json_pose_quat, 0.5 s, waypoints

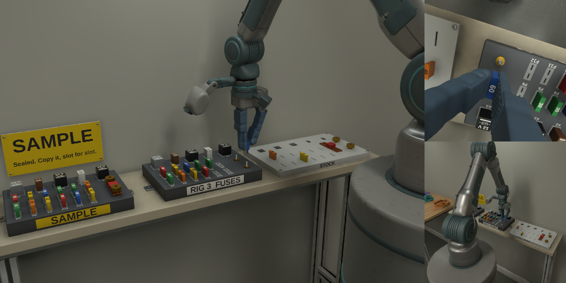R 546 6 76, 0 -1 -100, 19 98 -1, 7. Base. Camera -322 745 489, 76 -56 -34, -59 -80 -2
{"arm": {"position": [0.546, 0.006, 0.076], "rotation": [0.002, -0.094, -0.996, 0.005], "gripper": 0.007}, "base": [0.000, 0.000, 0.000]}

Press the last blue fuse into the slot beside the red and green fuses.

{"arm": {"position": [0.551, 0.102, 0.057], "rotation": [0.002, -0.093, -0.996, 0.000], "gripper": 0.000}, "base": [0.000, 0.001, 0.000]}
